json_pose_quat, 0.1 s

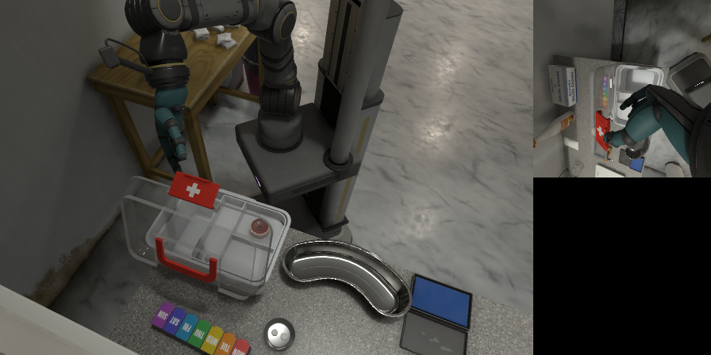R 377 342 287, 1 97 -25, 19 -25 -95, 32, tips 12 9 104, 13 70 106, 5 37 62. Camera 381 700 699, -22 -55 -80, -92 38 -1
{"arm": {"position": [0.377, 0.342, 0.287], "rotation": [0.608, -0.788, -0.074, -0.061], "gripper": 0.032, "thumb": [0.012, 0.009, 0.104], "index": [0.013, 0.070, 0.106], "middle": [0.005, 0.037, 0.062]}}

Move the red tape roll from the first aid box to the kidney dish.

{"arm": {"position": [0.370, 0.335, 0.273], "rotation": [0.561, -0.789, -0.207, -0.143]}}
